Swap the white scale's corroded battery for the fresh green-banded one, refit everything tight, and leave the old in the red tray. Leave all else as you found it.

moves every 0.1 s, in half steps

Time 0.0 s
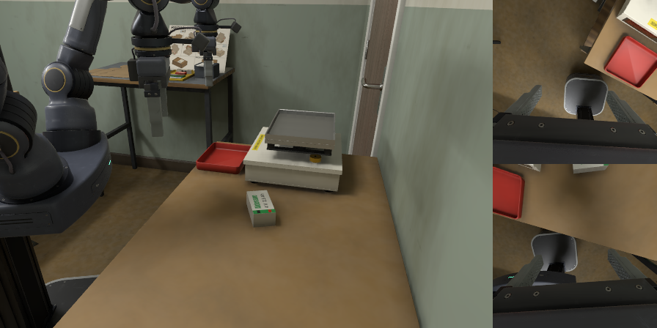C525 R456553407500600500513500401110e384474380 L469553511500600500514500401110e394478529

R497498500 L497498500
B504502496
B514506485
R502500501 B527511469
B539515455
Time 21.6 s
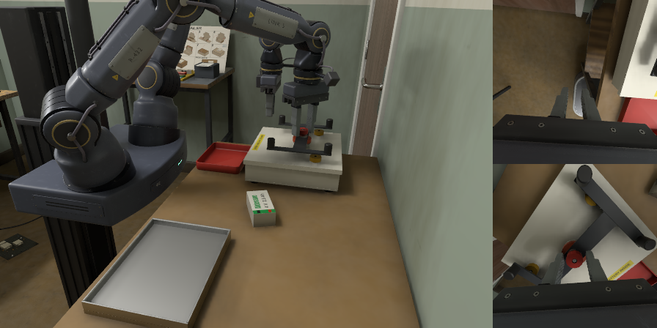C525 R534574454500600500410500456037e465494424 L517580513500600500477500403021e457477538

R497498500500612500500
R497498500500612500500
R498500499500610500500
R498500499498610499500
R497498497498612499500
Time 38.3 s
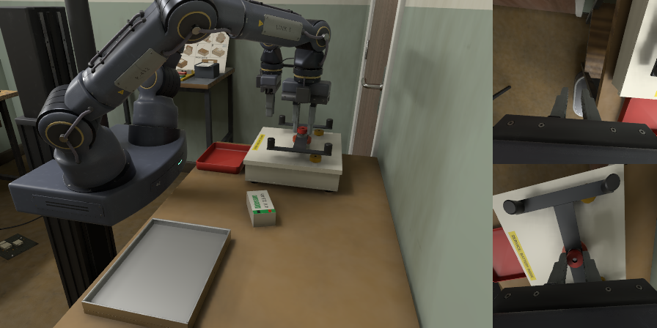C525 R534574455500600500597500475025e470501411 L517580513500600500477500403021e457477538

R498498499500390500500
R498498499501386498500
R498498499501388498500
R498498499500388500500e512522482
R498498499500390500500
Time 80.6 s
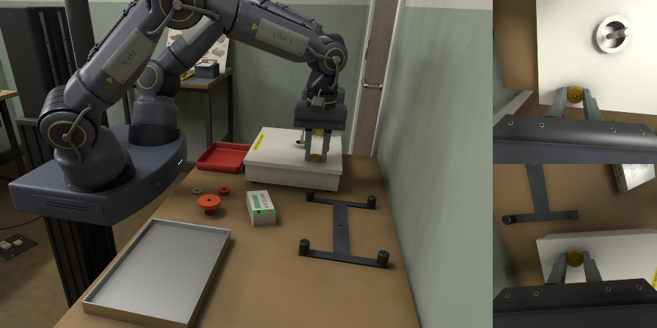C525 R538582430500600499402500521027e466496414 L549582475500600500402500521026e490496519

R497498500502388501500 L497498500500388500500
R500498500502390501500 L497498500500390500500
R500498500500390500500 L500498500500390500500
R500498500500388500500 L500498500502388501500
R500498500500388500500 L500498500500388500500
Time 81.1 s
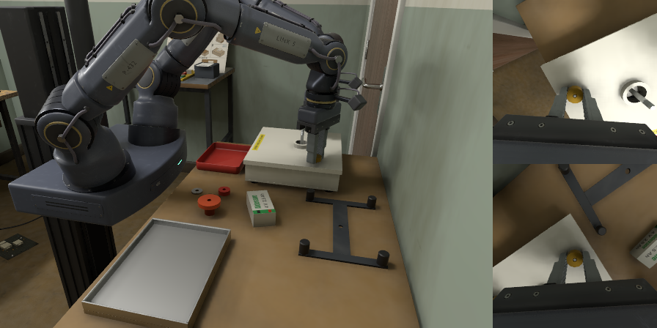C525 R538582430500600499434499425026e467498407 L549582475500600500433500426025e487493512

R500498500502390501500 L500498500500390500500
R500498500502388501500 L502498501500388500500
R500498500500388500500 L502498501501388498500
R500498500501390498500 L502498501501390498500
R500498500501390498500e506518474 L500498503500390500500
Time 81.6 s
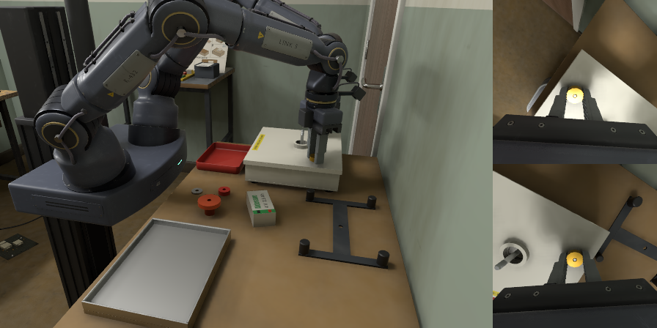C525 R538582430500600500540500408025e468501401 L549582475500600500539500408025e484491505

R499498502500390500500 L500498503500390500500
R499498502500390500500 L502498504503388500500
R499498502500388500500 L502496504502386501500
R499498502502390501500 L501496506500390500500
R499498502502386501500e509524479 L499496504501388498500
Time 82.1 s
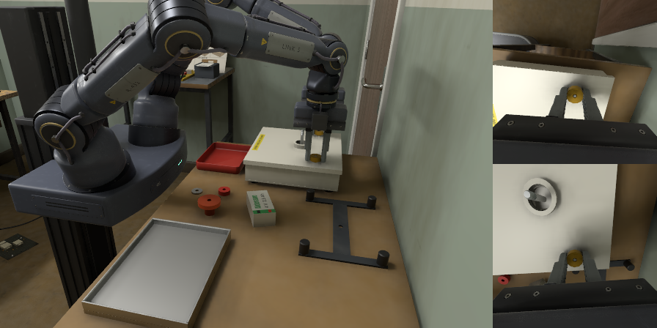C525 R538582430500600500598500479025e470506395 L549582474500600499598500478025e481491497

R499498502500390500500 L499496504503390500500
R499498502500396500511 L499496504502394501511
R499498502500432500500 L498496506502432501500
R499498502500472500500 L498496506503474500500
hold
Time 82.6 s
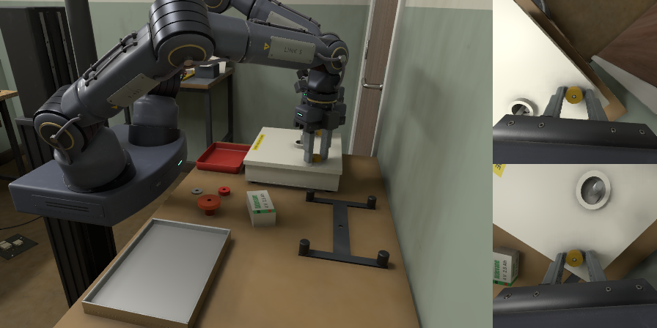C525 R538581430500600500588500548036e471509392 L549582475500600500588500548036e479492491

L497500500500500500500
hold
L497500500
hold
hold
R497498500500546500500 L497498500500546500500
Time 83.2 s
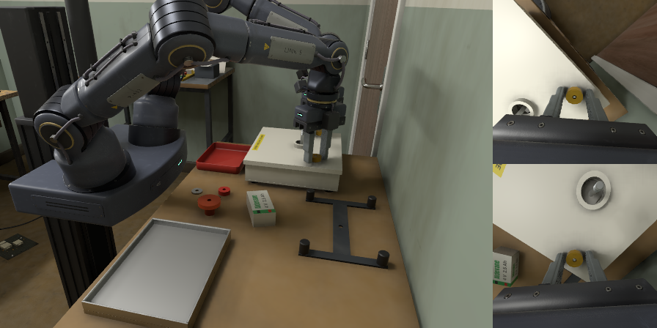C525 R538582430500600500588500548036e471509392 L549582475500600500588500548036e479492491

R497500500500592500500 L497498500500592500500
R497498503500610500500e499490514 L499498502500610500500
R499498502500610500500 L499498502500610500500
R500498500500612500500 L499498502500610500500
R497498500500612500500 L499498502500612500500
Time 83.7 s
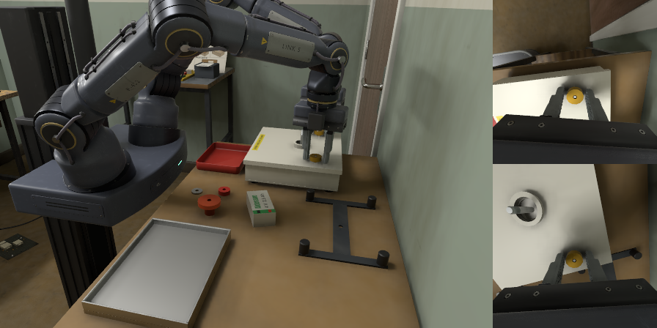C525 R538582430500600500585500447036e470505396 L549582475500600500585500447036e481491499

R497498500500612500500 L497500500500612500500
R497498500500612500500 L497498500500612500500
R499498502500612500500 L497498500500610500500
R497500500500614500500e499492517 L497498500500612500500
R497500500500610500500 L497500500500610500500
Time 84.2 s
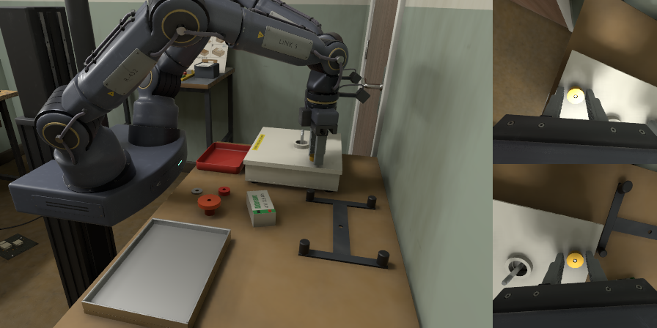C525 R538582430500600500496500400036e468501402 L549582475500600500497500400036e484492507

R497498500500610500500 L498498499500612500500
R499498502500612500500 L499498502500612500500
R499498502500610500500 L499498502500610500500
R498498499500610500500 L498500499500610500500
R498498499500612500500 L498498499500612500500
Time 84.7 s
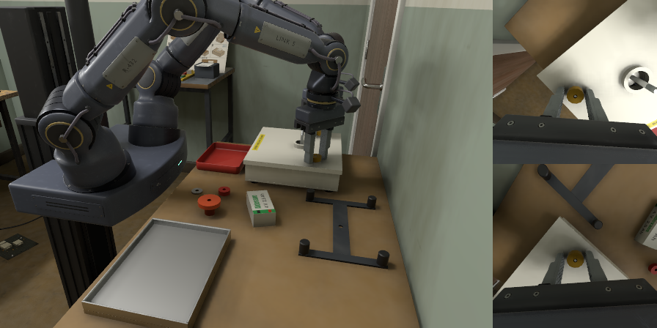C525 R538582430500600500412500453036e467498409 L549582475500600500412500453036e487494514

R497498500500610500500e499494520 L497498500500610500500
R497498500500612500500 L497498500500612500500
R497500500500612500500 L497500500500612500500
R497500500500610500500 L499500502500610500500
R497498500500612500500 L499498502500612500500
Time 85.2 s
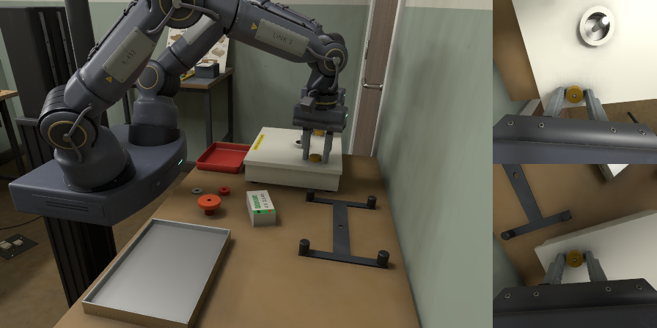C525 R538582430500600501410500543036e466495415 L549582475500600500410500543036e491497520

R498498499500604500464 L498498499500604500464
R498498499500566500500 L498498499500568500500
R498498499500528500500 L497498500500528500500
R497500500
hold
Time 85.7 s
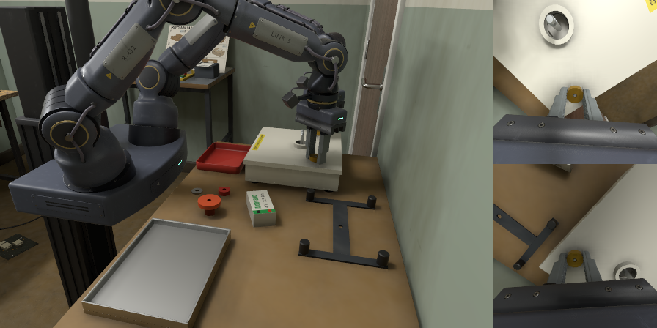C525 R538582430500600501443499582026e466495419 L549582475500600500443500583025e492499523

hold
hold
hold
R497500500498454499500 L497498500500452500500
R497500500498406499500e507510472 L497498500500406500500
R497498500500388500500 L497498500500388500500
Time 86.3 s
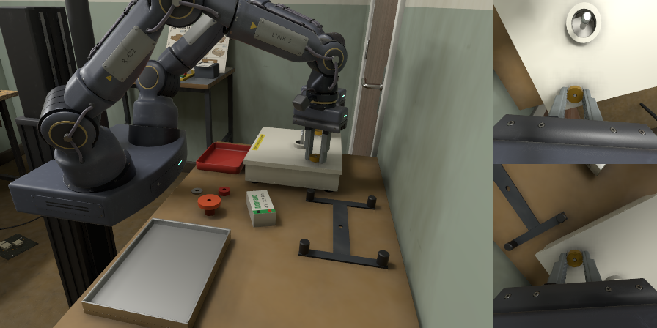C525 R538582430500600500419500558026e466495417 L549582475500600500419500559025e491497521

R498498499502390501500 L497498500500390500500
R498498499500388500500 L497498500500388500500
R498498499500388500500 L497498500500388500500
R498498499500390500500 L498498499500390500500
R498498499500390500500 L498498499500390500500
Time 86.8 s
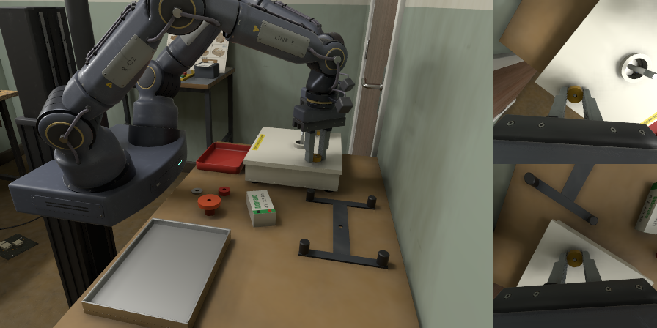C525 R538582430500600500413500450025e467497409 L549582475500600500413500451025e488494515

R498498499500388500500 L500498500500386500500
R500498500500390500500e510516472 L500498500500388500500
R500498500500386500500 L500498500500388500500
R500498500500388500500 L502498501500388500500
R500498500500390500500 L502498501500390500500
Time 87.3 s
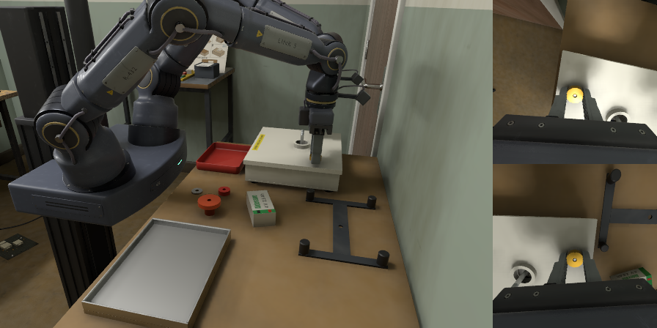C525 R538582430500600500499500400025e468500402 L549582475500600500499500400025e485492509

R500498500500388500500 L502498501500388500500
R500498500500388500500 L500498503500388500500
R502498501500388500500 L500498503500388500500
R500498503500388500500e508522478 L500498503502388501500
R500498503500388500500 L500498503502388501500
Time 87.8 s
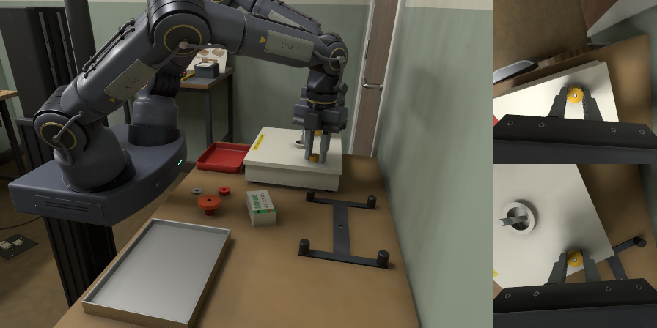C525 R538582430500600500586500449025e469504397 L549582474500600500586500448025e482491501

R500498503500388500500 L499498504503388500500
R500498503500388500500 L499498504503386500500
R499498502500390500500 L499498504500388500500
R499498502500396500511 L499498504502398501511
R499498502500432500500 L498498506502434501500
